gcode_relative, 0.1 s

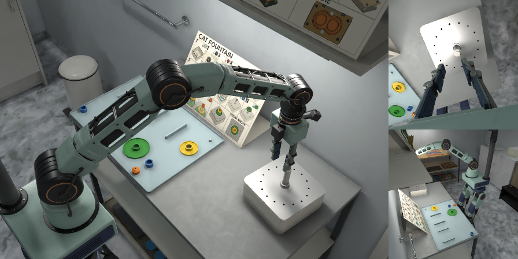R 609 -261 219, 1 -1 -100, -17 -99 0, 42. Base. Camera -137 -694 1205, 46 52 -72, 74 -67 -1

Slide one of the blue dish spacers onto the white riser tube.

G91 G1 X-15.0 Y17.4 Z-5.2
